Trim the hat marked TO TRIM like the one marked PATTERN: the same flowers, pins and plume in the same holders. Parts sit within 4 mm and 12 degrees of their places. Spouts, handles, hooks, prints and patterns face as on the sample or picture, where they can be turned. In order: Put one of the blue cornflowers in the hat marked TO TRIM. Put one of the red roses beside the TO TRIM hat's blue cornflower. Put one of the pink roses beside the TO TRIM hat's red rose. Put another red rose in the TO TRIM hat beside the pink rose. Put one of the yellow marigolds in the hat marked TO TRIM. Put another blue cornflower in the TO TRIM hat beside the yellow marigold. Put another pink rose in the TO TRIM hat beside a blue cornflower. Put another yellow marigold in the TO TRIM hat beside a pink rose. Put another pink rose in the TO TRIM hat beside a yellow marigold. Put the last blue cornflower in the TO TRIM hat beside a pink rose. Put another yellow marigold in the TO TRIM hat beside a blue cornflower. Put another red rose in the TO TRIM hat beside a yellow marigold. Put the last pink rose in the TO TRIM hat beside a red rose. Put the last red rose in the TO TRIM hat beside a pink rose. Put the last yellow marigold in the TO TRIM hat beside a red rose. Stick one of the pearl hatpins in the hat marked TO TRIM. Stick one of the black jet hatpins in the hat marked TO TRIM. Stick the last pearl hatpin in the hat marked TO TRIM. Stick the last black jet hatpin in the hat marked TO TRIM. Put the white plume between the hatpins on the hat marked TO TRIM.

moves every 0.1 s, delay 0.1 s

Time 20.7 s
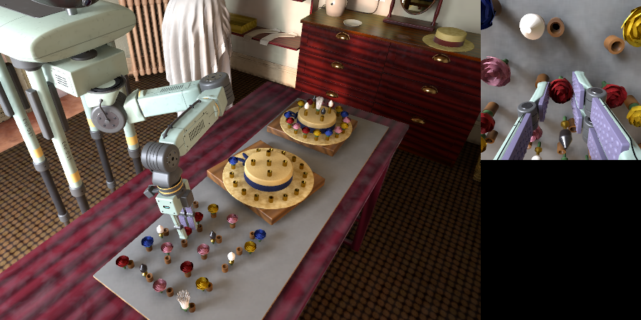C539 R462693415516599494533500595025e481635504

R501482502500504500500
R503475505500508500500
R508473514500512500500
R513476523500515500506e498495530
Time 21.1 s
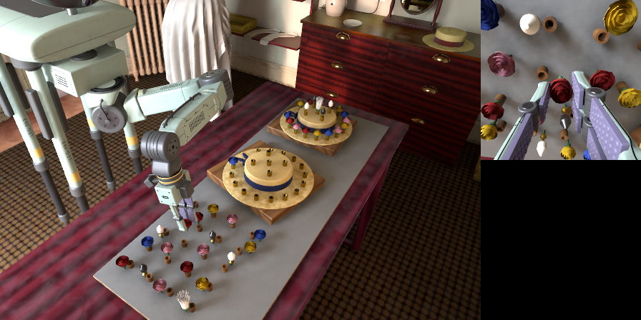C539 R464684418516598492543500590024e481632509

R516482529501517500500e498499537
R518487531501517500500
R519491533500517500500
R519493534500517500500
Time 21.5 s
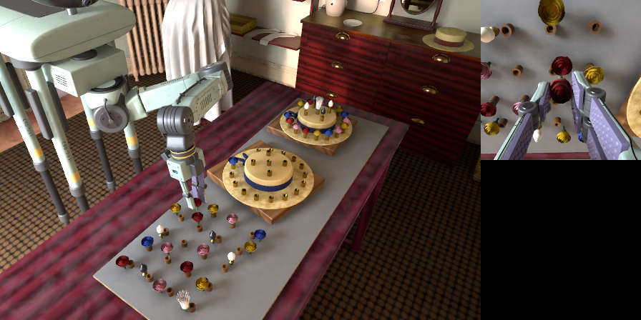C539 R471677432513598488565500576024e479635526

R519494534501517500500e494514538
R519495533501517500500e492512534
R520495534501518500500e490512535
R519495534501517500500e489511532
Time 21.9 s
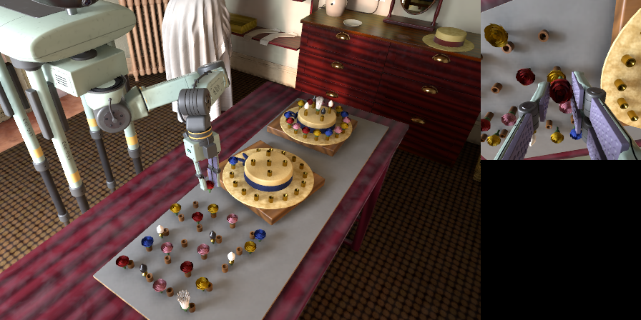C539 R479675447509599486583500556024e476641542

R519495534501517500500e485501533
R519495534500518500500e483499533
R519496533500517500500e486505526
R519498532500517500500e485503525
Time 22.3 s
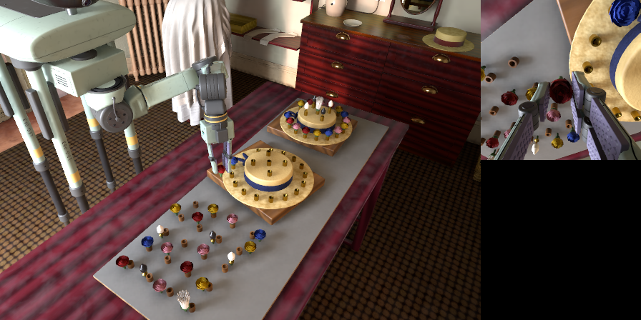C539 R487672462505598483594500534024e469643555

R516501528501517500500e485497522
R512502522501516499500e489500516
R507504514500512499500e495505507
R504505506500507500500
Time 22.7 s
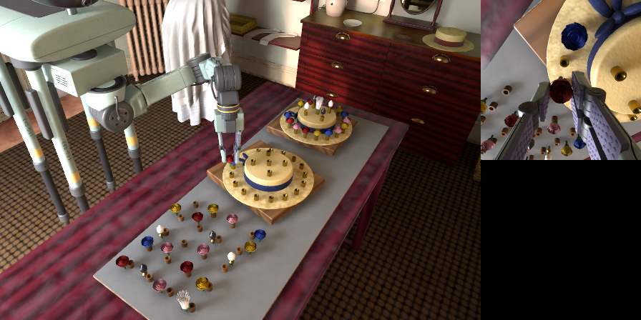C539 R492673471502599483599500513024e465643562

R502504502
hold
R500500500
hold
R500501500
R500506500
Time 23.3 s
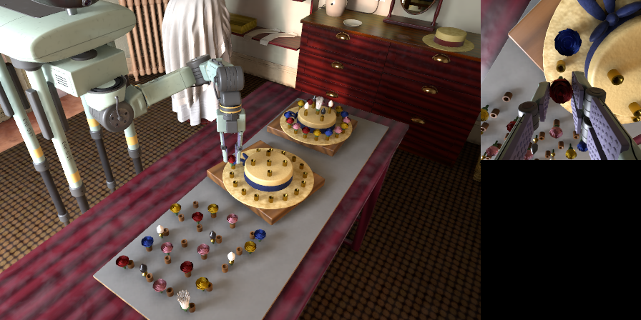C539 R493674472502599483600500509024e464645563

R500512500
R500514500
R500514500
R500511500
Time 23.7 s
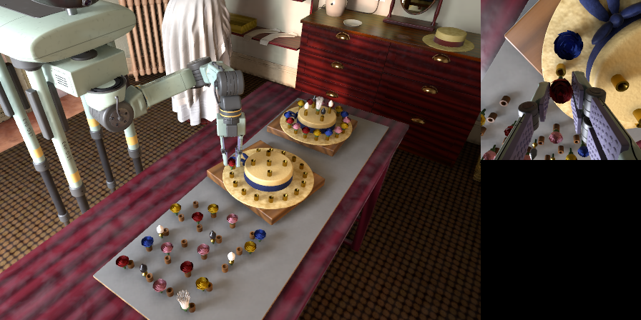C539 R493679472501599483600500509024e464648563

R500508500
R500507500
R500506500
R500505500
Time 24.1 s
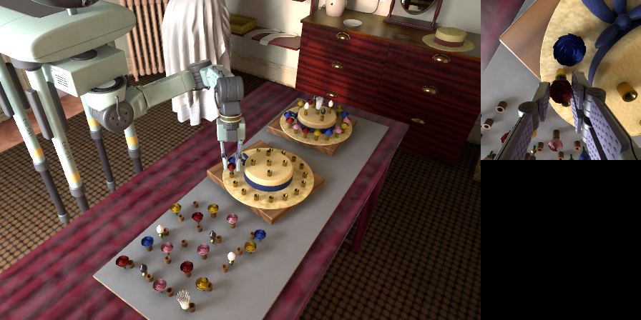C539 R493683472501599483600500509024e464650564

R500505500e499499501
R500504500
R500502501
hold
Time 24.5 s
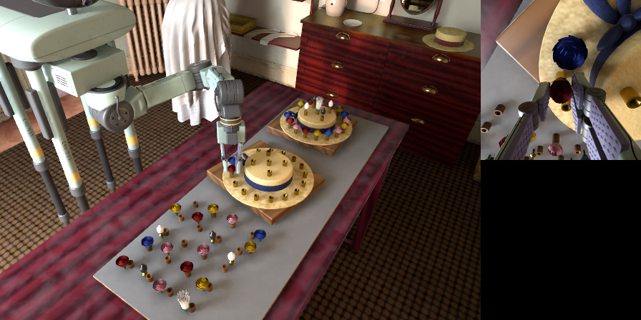C539 R493685472501599483600500509024e464650564

R500501500
hold
hold
R500501500500501500514
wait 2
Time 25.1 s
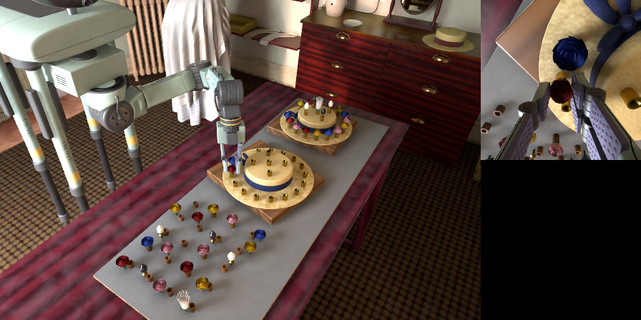C539 R493685472502599483600500508025e464650564

hold
hold
hold
R500497500
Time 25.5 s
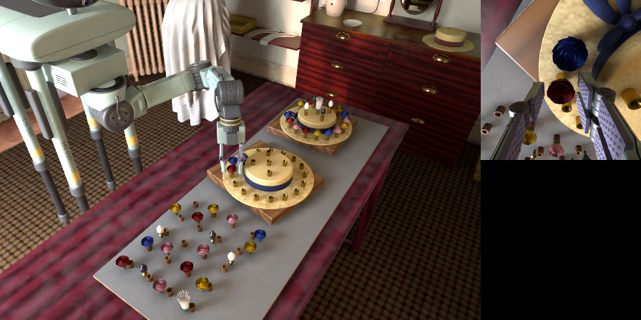C539 R493685472501599483600500508039e464650564

R500492500
R500484496500499500500
R500476489
R501479476500499500500
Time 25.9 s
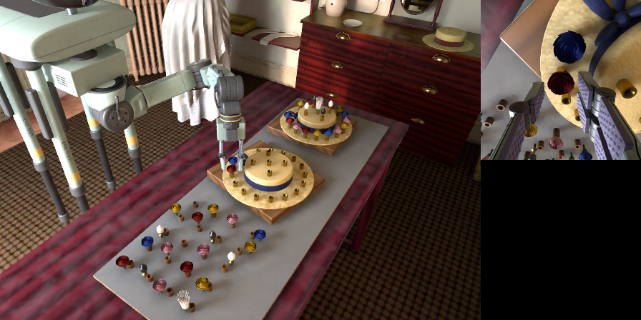C539 R493679470502599483600500509039e465647562

R501490459500498500500e520483465
R501501450500497500500e521485460
R500506448500497500500
R500508448500497500500
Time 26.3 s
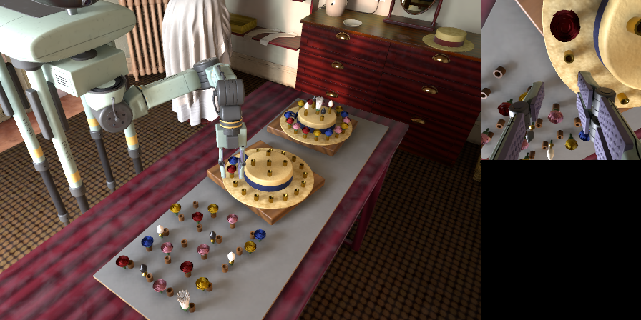C539 R494677450502599484599500512039e474641545

R501510450500497500500
R501511456499498499500
R500512463499498499500e508499469
R500510475
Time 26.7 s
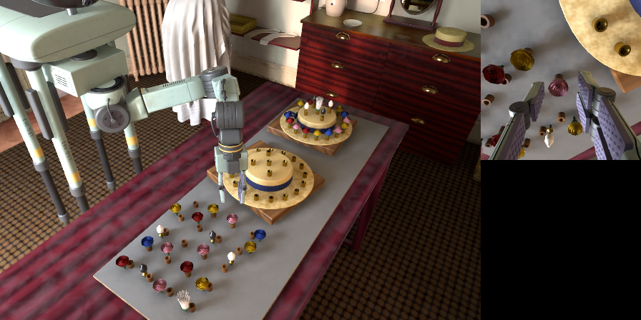C539 R494681433502599484599500515039e480641531

R500508485499498500500
R500507493
hold
hold
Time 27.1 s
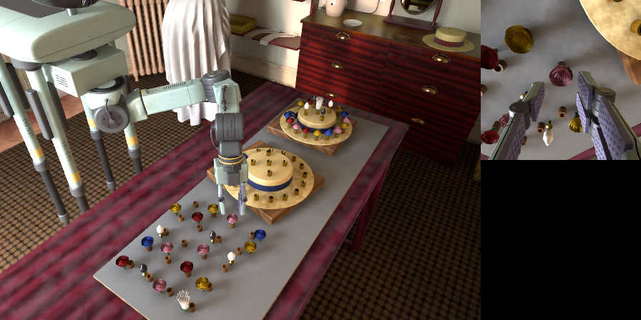C539 R494684427503599483598500518039e481642525

hold
R501506499
R501512498
R500516498
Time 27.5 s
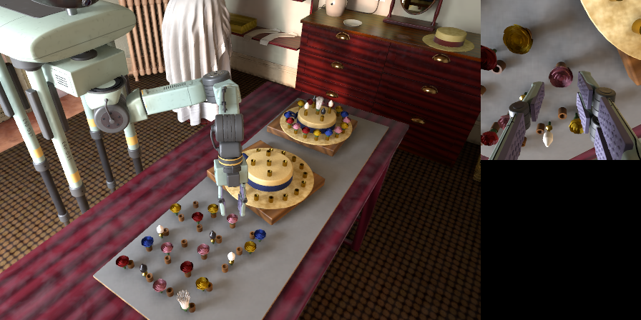C539 R495687427503599483598500518039e481643525

R500516500
R500514500
R500510500
R500506500
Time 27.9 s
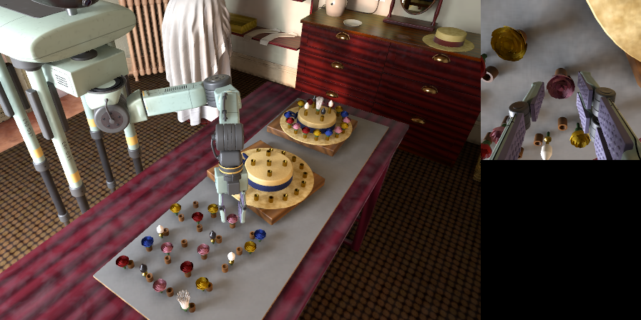C539 R495693426503599483598500518039e482647525

R500504500
hold
hold
R500500500500500499483
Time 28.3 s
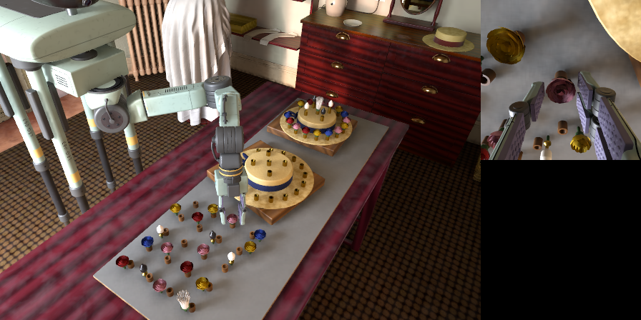C539 R495694426503599483598500518039e482647525

Re499494502
hold
hold
hold
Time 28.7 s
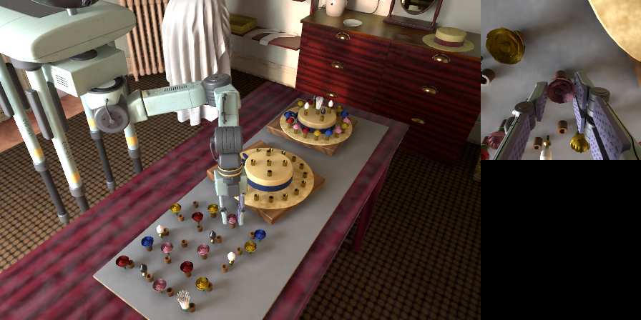C539 R495694426504599483598500518029e482646526

hold
hold
hold
hold
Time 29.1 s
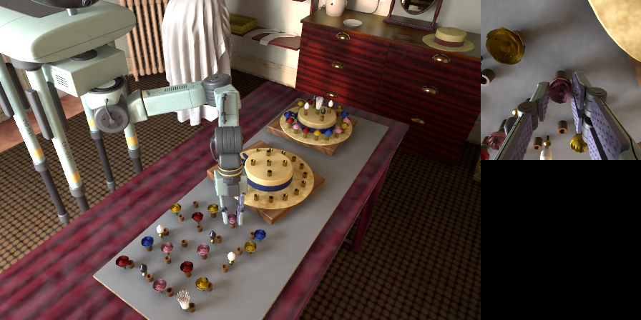C539 R495694426503599483598500518025e482646526

R500496500500500500495
R500490501
R500480504
R501473509500499500500
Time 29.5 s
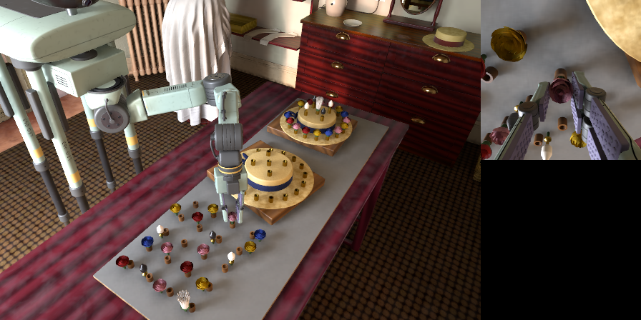C539 R495689427504598483598500518024e481644526

R501473520500498501500
R502477531501497501500
R503481538501497500500e489490533
R503484541500497500500
